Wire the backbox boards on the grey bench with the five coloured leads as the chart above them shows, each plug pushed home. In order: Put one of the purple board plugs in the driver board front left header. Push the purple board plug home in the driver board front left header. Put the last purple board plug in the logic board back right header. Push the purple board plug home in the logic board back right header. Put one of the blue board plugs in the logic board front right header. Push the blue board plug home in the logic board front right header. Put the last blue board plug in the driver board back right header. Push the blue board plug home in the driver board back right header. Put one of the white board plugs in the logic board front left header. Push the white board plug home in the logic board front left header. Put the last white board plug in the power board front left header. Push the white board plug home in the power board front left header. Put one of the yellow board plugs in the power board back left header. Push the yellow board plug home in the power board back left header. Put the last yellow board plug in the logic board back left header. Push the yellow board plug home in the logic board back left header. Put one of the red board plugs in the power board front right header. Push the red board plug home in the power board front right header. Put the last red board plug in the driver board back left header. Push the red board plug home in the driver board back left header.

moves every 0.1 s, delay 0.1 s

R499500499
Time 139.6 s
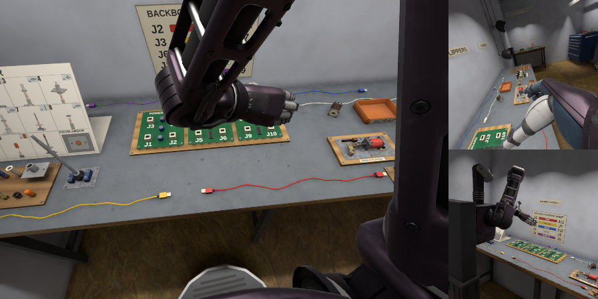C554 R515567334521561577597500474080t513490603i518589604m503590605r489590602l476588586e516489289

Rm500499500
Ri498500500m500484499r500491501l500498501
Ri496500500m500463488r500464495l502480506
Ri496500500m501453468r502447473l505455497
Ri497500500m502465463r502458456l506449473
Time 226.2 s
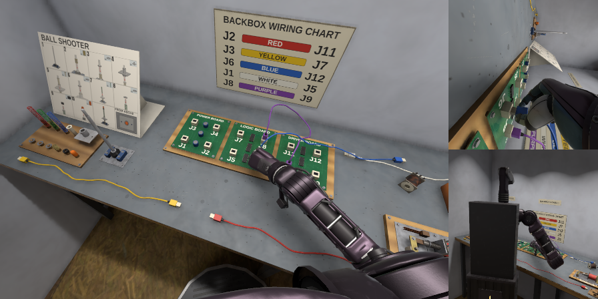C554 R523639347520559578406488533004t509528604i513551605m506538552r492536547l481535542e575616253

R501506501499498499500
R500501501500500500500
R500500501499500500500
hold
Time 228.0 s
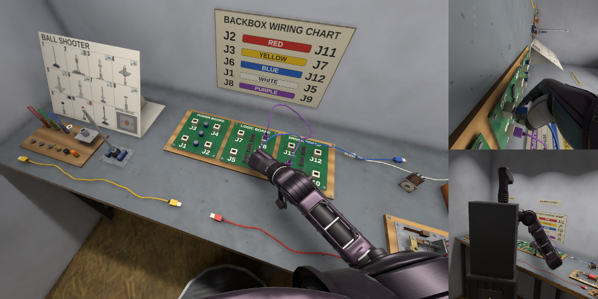C554 R524640347520559578406488533004t510528604i513552605m506538552r492536547l481535542e576616253

R501508501499502500500
R501508501
R499501501500500500500
R500500502499500500500
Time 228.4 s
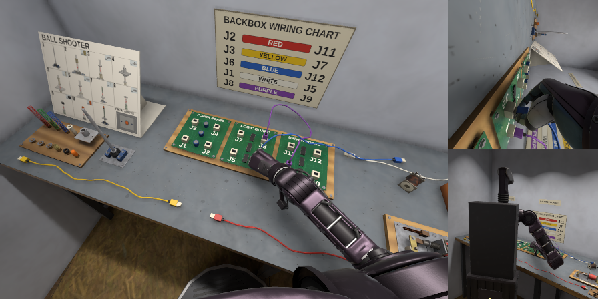C554 R524640347519559578406488532003t510529603i513552605m506538552r492536547l481535542e577616253

hold
hold
hold
hold
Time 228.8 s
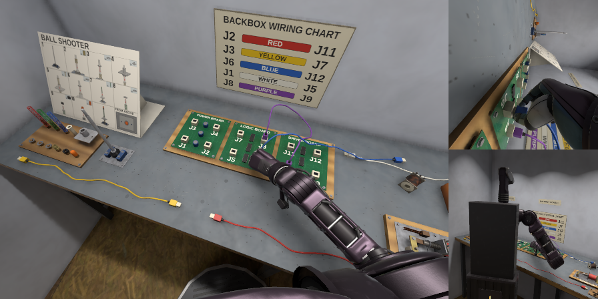C554 R524639347519559578406487532004t512528604i513552605m506538552r492536547l481535542e577615253

R499500501
hold
hold
hold
hold
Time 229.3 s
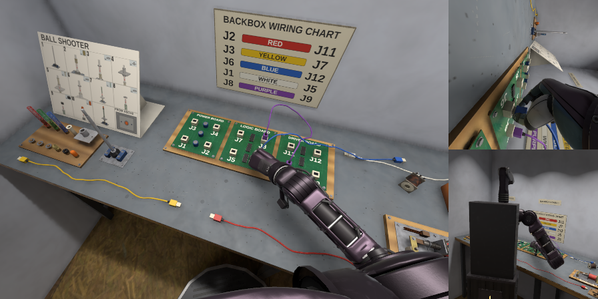C554 R524639347519560578406488532004t512528604i513552605m506538552r492536547l481535542e577615253

R499500500
hold
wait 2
Rt502513496i502485495
Rt500502499i500497499
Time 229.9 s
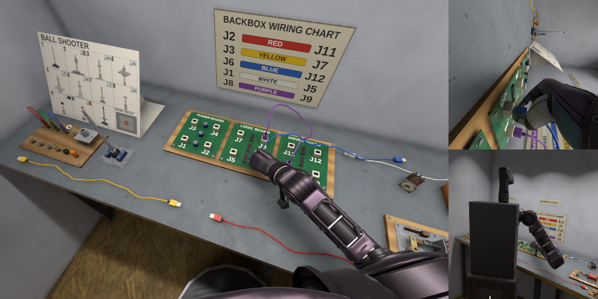C554 R524639347519560578406488532004t512528604i513552605m506538552r492536547l481535542e577615253

Rt500498500i500502500
Rt500497500i500504500
Rt500496500i500505500
Ri500503500
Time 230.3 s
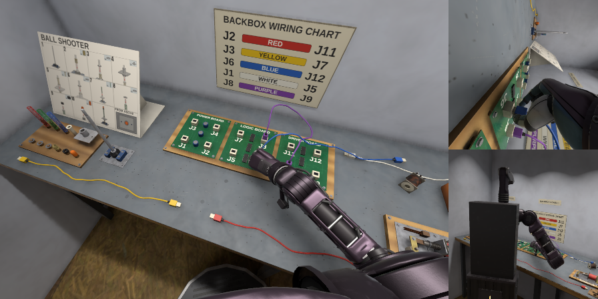C554 R524639347519560578406488532008t512526604i513554606m506538552r492536547l481535542e577615253

Rm500499503r500499502l500499502
Rt501498500m500499506r500499503l500499503
R499498501500500499500m500499507r500497504l501498505
R499494502499501498500m500500505r500499505l501499502
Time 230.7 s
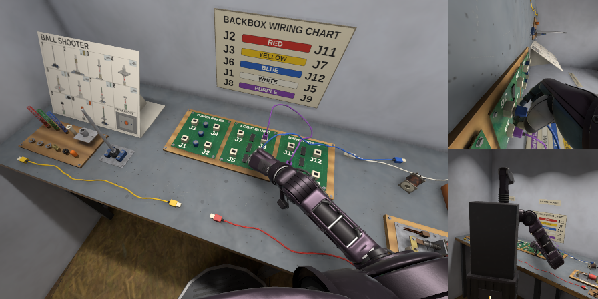C554 R524639347519560578406488532012t512522604i513557606m506537557r492535549l481534545e577615253

R499490502499501496500m500500504l501498503
R499486501498501493500m500500502r500500503
R499485501498501493500m500500502
R499490501r500500502l500500501
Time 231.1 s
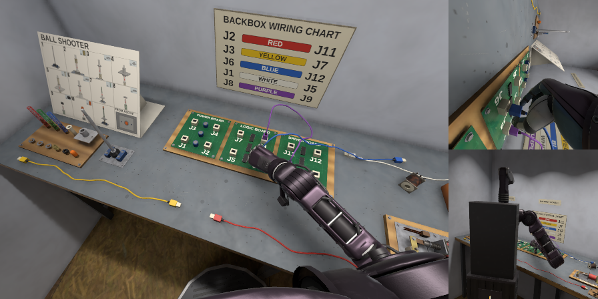C554 R524635347524560576406495533013t513521604i513557606m506536561r492534554l482532548e577615257

hold
R499500499500500499500
R499500499l500501501
hold
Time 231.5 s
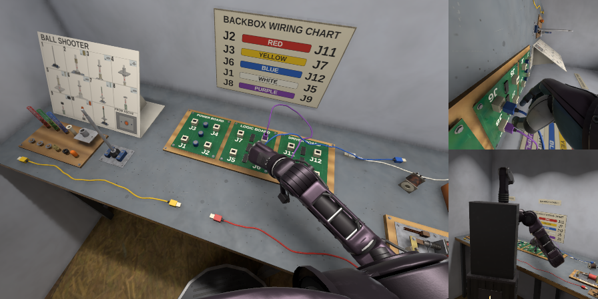C554 R524633347526560576406497534013t513521604i513557606m506536562r492534555l482532549e577615257

Rt500502501i500496500
R499499500500499501500t500509501i500495500
R498498500501499501500t500507500i500494500
R499498499t500506500i500494500
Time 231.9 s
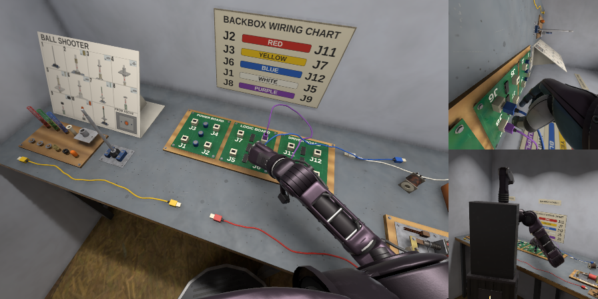C554 R524633347525560576406497533006t513526605i513554606m506536562r492534555l482533550e577615257

R499499499t500504499i500495499
Rt500502500i500497500
R499501500t500506498i501493498
Rt500501500i500499500
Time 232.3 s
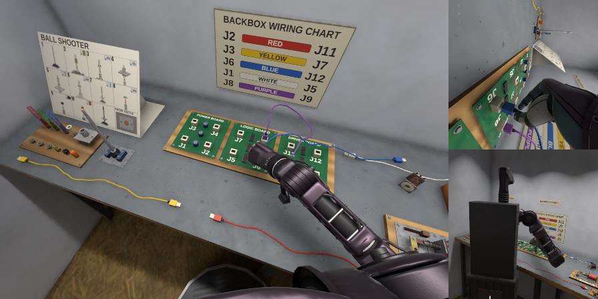C554 R524633347524559577406496533000t513531604i513548605m506536562r492534555l482533550e577615257

R499502500i500501500
R499502500t500499501
R499502500
R500504500
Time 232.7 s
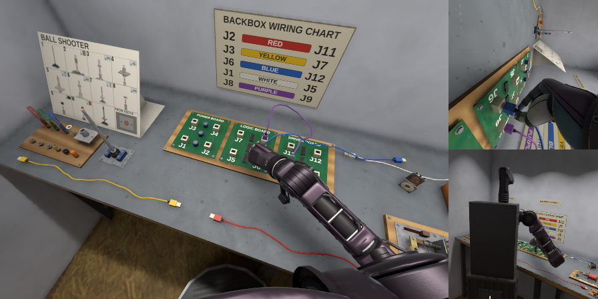C554 R524633347525559577406496533000t512531605i513548605m506536562r492534555l482533550e577615257

R501507499
R502509498
R503511498t501500499
R503514498499500500500
